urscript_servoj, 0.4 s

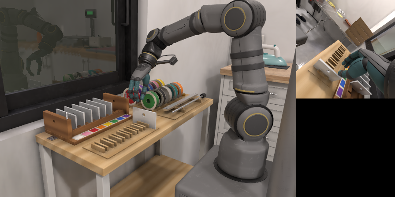R joints -37 3 -48 107 43 82 -111, 390 59 84, 0 6 -100, 1 100 6, 18, tips 12 24 105, 17 55 106, 4 54 106. Torso joints 425. Base. Camera -76 667 322, 55 -78 -30, -81 -58 2
servoj([-0.6458, 0.0602, -0.8412, 1.8762, 0.7458, 1.4392, -1.9421])
rq_move(199)
set_thumb([0.012, 0.024, 0.105])
set_index([0.017, 0.055, 0.106])
set_middle([0.004, 0.054, 0.106])
set_torso([0.425])
set_base([0.000, 0.000, 0.0000])

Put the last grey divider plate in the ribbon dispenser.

servoj([-0.6546, -0.0128, -0.8374, 1.9878, 0.7001, 1.3751, -1.9715])
rq_move(198)
set_base([0.000, 0.000, -0.0002])
